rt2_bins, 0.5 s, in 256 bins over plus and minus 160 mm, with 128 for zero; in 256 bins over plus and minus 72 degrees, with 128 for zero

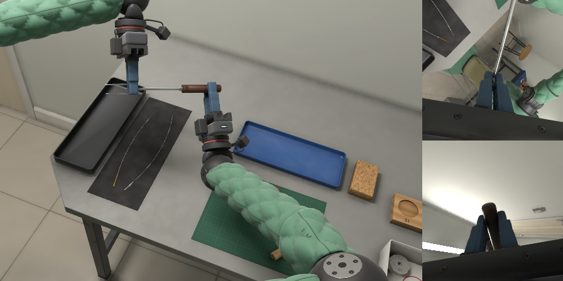R 836 -466 251, 82 29 49, 38 37 -85, 18. L 754 -298 287, -70 -19 -69, -58 -43 70, 4. Camera 55 -527 1018, 63 3 -78, 16 -98 9

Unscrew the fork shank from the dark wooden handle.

0 127 128 128 128 128 128 255 128 127 130 89 208 130 255
